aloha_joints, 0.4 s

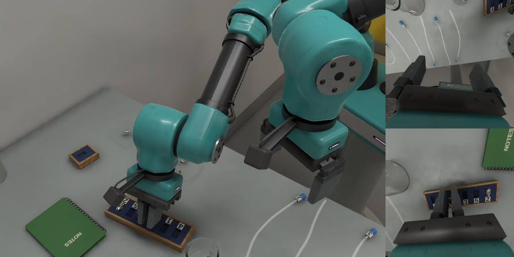R joints -22 69 57 -22 44 3, 834 51 65, 30 17 -94, 51 -86 1, 11. L joints -13 32 87 -21 66 23, 658 221 260, 0 0 -100, 0 -100 0, 94. Camera 974 453 664, -39 -64 -66, -85 52 -1
[-0.225, 0.563, 1.527, -0.373, 1.158, 0.394, 1.00, -0.381, 1.199, 0.994, -0.391, 0.766, 0.054, 0.11]

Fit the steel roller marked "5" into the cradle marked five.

[-0.225, 0.563, 1.527, -0.373, 1.158, 0.395, 1.00, -0.302, 1.187, 0.992, -0.359, 0.670, -0.045, 0.00]
